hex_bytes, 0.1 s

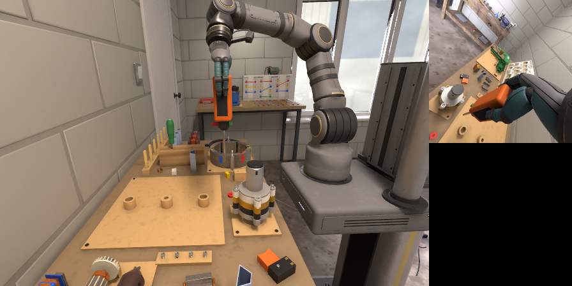R 19 49 527, 0 100 1, -13 0 -99, 35, tips 13 14 105, 20 62 105, 6 61 105. Base. Camera 383, -1 33 94, 100 3 0

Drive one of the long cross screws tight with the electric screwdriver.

82C85F84F7F28117A6BDE800800800800800800800800800800800800
